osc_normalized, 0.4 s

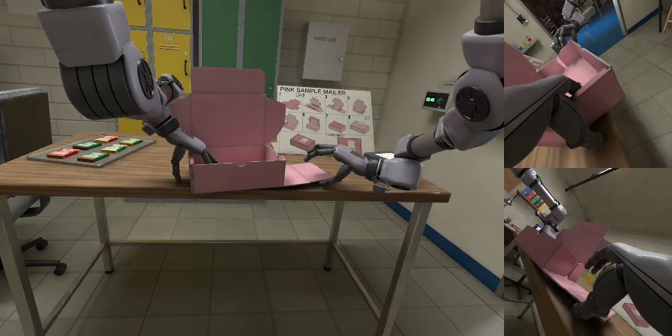R 425 -257 849, 48 63 -61, 34 50 80, 68, tips 14 5 124, 24 88 126, 5 88 125, -14 88 121, -37 88 109. L 425 96 819, -1 -3 -100, -7 100 -2, 75, tips 15 -9 124, 25 -99 125, 5 -100 125, -15 -95 121, -38 -94 107. Base. Camera -268 18 1097, 94 -12 -33, -10 -99 6

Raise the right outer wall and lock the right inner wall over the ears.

[0.000, 0.000, 0.000, 0.000, 0.000, 0.000, -0.42, 0.007, -0.002, 0.000, 0.000, 0.000, 0.000, 0.000, 0.000, 0.000, 0.000, 0.000, 0.000, 0.000, 0.000, 0.000, 0.011, -0.007, -0.029, 0.000, 0.000, 0.000, -0.51, 0.000, 0.000, 0.000, 0.000, 0.026, 0.000, 0.000, 0.018, 0.000, 0.000, 0.025, 0.000, 0.006, 0.018, 0.012, 0.000, 0.000, 0.000]
